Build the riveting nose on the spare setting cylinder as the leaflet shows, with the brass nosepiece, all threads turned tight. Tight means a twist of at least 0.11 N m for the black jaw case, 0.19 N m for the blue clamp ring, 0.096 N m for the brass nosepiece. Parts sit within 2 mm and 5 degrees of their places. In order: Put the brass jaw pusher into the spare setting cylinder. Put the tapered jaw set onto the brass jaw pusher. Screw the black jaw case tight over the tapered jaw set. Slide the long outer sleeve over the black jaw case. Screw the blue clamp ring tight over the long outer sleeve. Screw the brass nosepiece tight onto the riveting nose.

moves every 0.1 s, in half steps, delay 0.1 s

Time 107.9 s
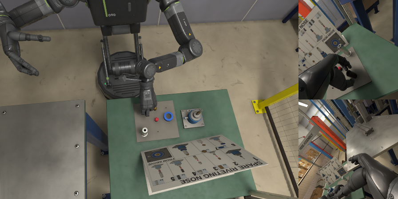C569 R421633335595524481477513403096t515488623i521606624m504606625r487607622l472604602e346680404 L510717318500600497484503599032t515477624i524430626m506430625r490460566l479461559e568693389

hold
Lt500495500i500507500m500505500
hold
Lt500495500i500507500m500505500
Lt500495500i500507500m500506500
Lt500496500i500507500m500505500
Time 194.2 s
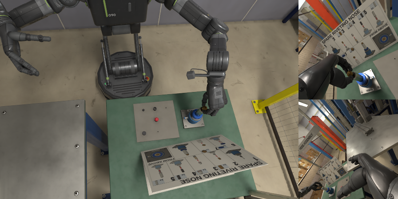C569 R422633335595524481477513403096t515488623i521606624m504606625r487607622l472604602e346680404 L574682309501600497474503596012t514467624i524441625m506441625r490457556l478458551e591669400

L500504504
L500506504
L500506502
L502506502
L502504502
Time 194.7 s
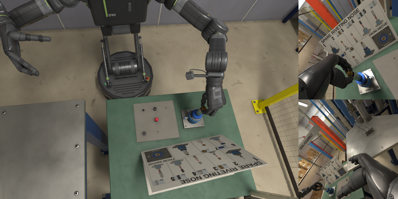C569 R422633335595524481477513403096t515488623i521606624m504606625r487607622l472604602e346680404 L574684309501600497474503596012t514467624i524441625m506441625r490457556l478458551e591670401

hold
hold
L500500502500546500500
L502500502502588500500
L504500502500610502500
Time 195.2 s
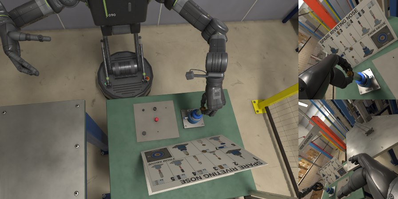C569 R421633335595524481477513403096t515488623i521606624m504606625r487607622l472604602e346680404 L574685309501600497483503599012t514467624i524441625m506441625r490457556l478458551e592671402

L502500502500610502500
L500498502498582502500e482484478
L500498502498542502500
L500498502
L500498502500502500500
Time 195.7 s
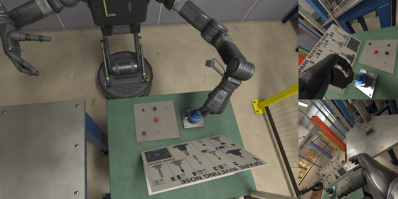C569 R422633335595524481477513404096t515488623i521606624m504606625r487607622l472604602e346680404 L574685309498600498553503585012t515467624i524441625m506441625r490457556l478458551e590668399

hold
hold
R502478502t500504501i500497501m500496500r500496500l500497502 Lt500494498i499504499m500502499
R506462501t500509501i500491501m500491500r500491500l500493504 Lt500499500i500501500m500501500
R529462495498498500500t500510501i500489501m500488500r500488500l500491504 L502496504t500501500i500499500m500499500
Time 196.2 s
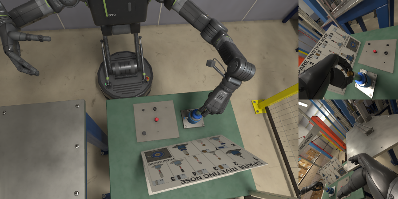C569 R422632335595524481477513403096t515489623i521605624m504605625r487606622l472604603e346679404 L574685309498600498554503584012t515468624i524441625m506441625r490457556l478458551e590668399

R558480488498496500500t500513500i500488500m500488500r500488500l501491504 L508494503t500501500i500498500m500498500
R584510483498494500500t500512500i500489500m500488500r500488500l501492503 L542494503500498500500t500502500i500498500m500498500
R599534481496492502500t500512500i500489500m500488500r500488500l500491502 L566494501500496498500t500502500i500498500m500498500
R605550479496492502500t500505500i500498500m500498500r500494500 L528496503502494498500i499501499m500497500
R607550479496492500500t501519499i500491500m500496500r500495500l500494500 L462496512502494498500i499504498
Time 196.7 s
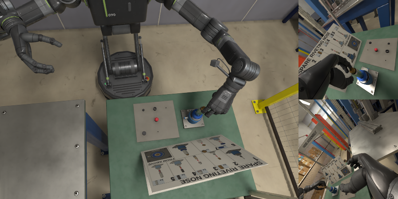C569 R436631331596524484481512403064t515508624i521586626m504586625r488586622l473589609e351675394 L580684308498600498553503585020t515470624i525433627m506438625r490457556l478458551e590667399

R605550479496492500500t500503500i500496500m500496500 L429496539502496498500i500499499m500497500r500502502l500501502
R601550479498492500500t500510499i500493499 L427496558502496498500i501499500
R598550483496492500500t499495500i500500499 L446494514502494498500i500501500r500501502
R601552481496492502500i500501500 L461498455m500505498r500500501l501500501
R603556475498492502500 L502500444502496500500t500501500m500501500r500500502l500500502
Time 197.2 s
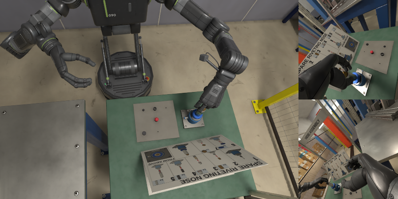C569 R462643326597524491489509401046t515519624i521578625m504581625r488581622l473583609e365684378 L569683314500600499549501587022t515471624i524434625m506434625r490459558l478459553e593670402

R604556471498492502500 L546502469500494498500r500502503
R603552477498492500500 L565498473500494500500r500502504
R605550481496492500500 L560496464498494500500l500500502
R605552479496492502500 L567498497498494498500t491501501r500500502
R607554473498492502500 L568500540496494498500t484493500r500500502e546504543
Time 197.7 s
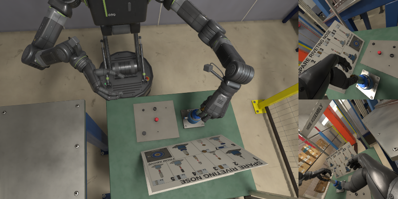C569 R487657320597524498496506400051t515514624i521580625m504581625r488581622l473583609e384693369 L574684304499600501546499589030t532480625i524435625m506435625r490461563l478459555e585666394

R608554474498492502500 L511502547500496500500t492493499l501500502
R603550479496492500500 L448496533500496500500t497498499r500499502
R597548480496494500500 L415494537500496500500
R593550478498494500500 L420494548500496500500l500501501
R597550478498494500500 L443496506500494500500
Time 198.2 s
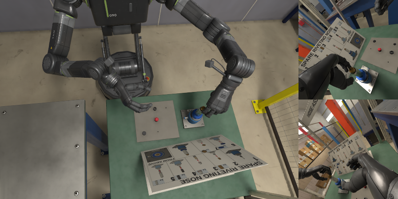C569 R514671314597526504503504400051t515514624i521580625m504581625r488581622l473583609e404699364 L574684311500600500541500591024t514472624i523432626m506434626r490460565l479459558e592669401

R601550479496492500500 L467496450500494500500
R601552475496492502500 L508500445l501501501
R598554472498494502500 L547500477502496500500
R593546480498494500500 L565498479500494500500
R588538489498496500500 L562494469498494500500
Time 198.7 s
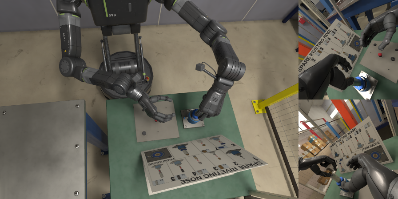C569 R539684308596527510511501401051t515514624i521580625m504581625r488581622l473583609e425699363 L570684306500600501538499593022t519472624i524434625m506434625r490460566l479461559e588668397

R573528492498498500500 L562496503498494498500t491497500
R565524493e558476500 L547500547500494500500t493493499
R556518500500500500500e549466497 L498498552498494498500t498498500e543516547
R555510510e549460497 L441494528498496498500t500499500
R553510510e552460504 L413494527500496500500t501500500
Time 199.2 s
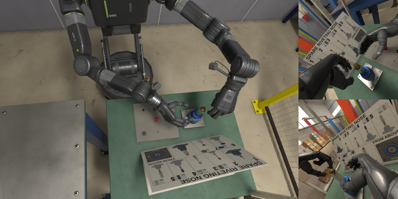C569 R559693306595527513514500401051t515514624i521580625m504581625r488581622l473583609e441693363 L582684310500600500532500595023t514472624i524434625m506435625r490460566l479461559e593668402

R551514508e558460506 L415498537502496502500
R547510509e557464510 L444498498502496500500
R543506513e553466512 L472496447500496500500
R528506505e537474510 L514498447500494500500
R512504499e521484506 L550500483500494500500
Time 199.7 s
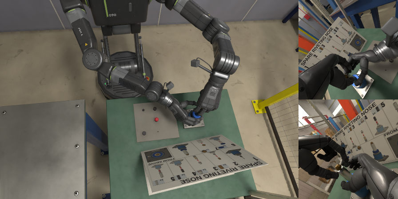C569 R572695309595527513514500401051t515514624i521580625m504581625r488581622l473583609e453684364 L567684309500600500529500596023t515472624i524434625m506434625r490460566l479461559e590669399

Re510492503 L568498487500494500500
L565496473498494500500
L562498507498494498500
L541500553500496500500t494494499
L492498553500496498500t499498500
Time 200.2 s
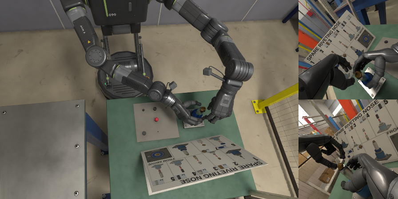C569 R574696309595527513513500401051t515514624i521580625m504581625r488581622l473583609e456682365 L580684304500600500524500597024t516474625i524434625m506434625r490460566l479461559e589666398

L444494516500496500500
L439496491t501500500
L463496492500500500500
hold
hold
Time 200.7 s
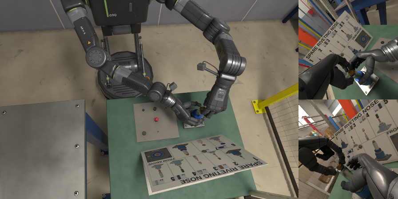C569 R573696308595527513513500401051t515514624i521580625m504581625r488581622l473583609e456682365 L574684309500600500521500598023t515472624i523434625m506434625r490460566l479461559e592669401

hold
hold
hold
R494496503 L494498499
R493494505
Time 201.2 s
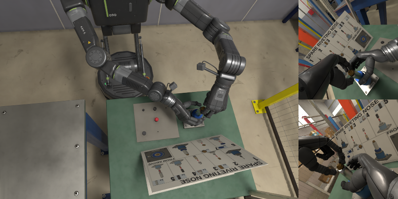C569 R574696308595527513513500401051t515514624i521580625m504581625r488581622l473583609e456682365 L575684309500600500521500598023t515472624i524434625m506434625r490460566l479461559e592669401

L496496502
hold
hold
hold
Rt500504500i500496500m500495500r500496500l500494500 L467496527500498500500
Rt500505500i500495500r500495500 L443496540500496500500
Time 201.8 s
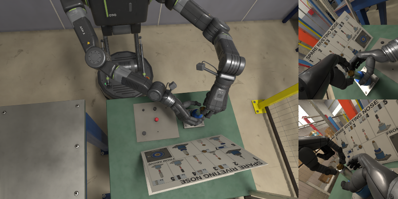C569 R573696309595527513513500401051t515514624i521580625m504581625r488581622l473583609e455683365 L574684309500600500521500598023t515472624i524434625m506434625r490460566l479461559e592669401

Ri500495500m500495500r500495500l500494500 L448496496500494500500
Rt500504500i500495500m500495500r500495500l500494500 L478496441500494500500
Rt500504500i500495500m500495500r500495500l500494500 L518498448500496500500
Ri500495500m500495500r500495500l500495500 L551500490500496500500
Rt500504500i500495500m500495500r500495500l500495500 L569498495498494500500
